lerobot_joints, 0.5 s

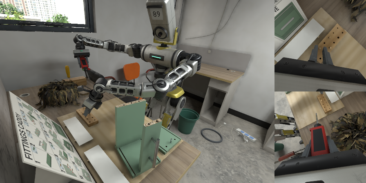R joints 70 85 -57 83 -61 94 -71, 403 -444 243, 15 53 -84, 96 -29 -1, 42. L joints 69 -2 -68 51 68 -66 -18, 582 -95 80, 21 -43 -88, -90 -44 0, 17. Torso joints 355. Base. Camera 869 530 533, -67 -60 -43, -69 72 6
{"right_j1.pos": 70.3, "right_j2.pos": 85.5, "right_j3.pos": -57.3, "right_j4.pos": 82.9, "right_j5.pos": -60.7, "right_j6.pos": 93.9, "right_j7.pos": -71.5, "right_grip.pos": 38, "left_j1.pos": 68.8, "left_j2.pos": -1.8, "left_j3.pos": -67.7, "left_j4.pos": 50.7, "left_j5.pos": 67.5, "left_j6.pos": -65.7, "left_j7.pos": -18.0, "left_grip.pos": 15, "t1.pos": 355.2, "forward.pos": 0.0, "left.pos": 0.0, "turn_left.pos": 0.0}

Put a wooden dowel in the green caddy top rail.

{"right_j1.pos": 70.3, "right_j2.pos": 85.5, "right_j3.pos": -57.2, "right_j4.pos": 82.9, "right_j5.pos": -60.6, "right_j6.pos": 94.0, "right_j7.pos": -71.5, "right_grip.pos": 29, "left_j1.pos": 68.1, "left_j2.pos": -2.4, "left_j3.pos": -68.0, "left_j4.pos": 49.6, "left_j5.pos": 67.0, "left_j6.pos": -64.6, "left_j7.pos": -18.7, "left_grip.pos": 15, "t1.pos": 355.2, "forward.pos": 0.0, "left.pos": 0.0, "turn_left.pos": 0.0}
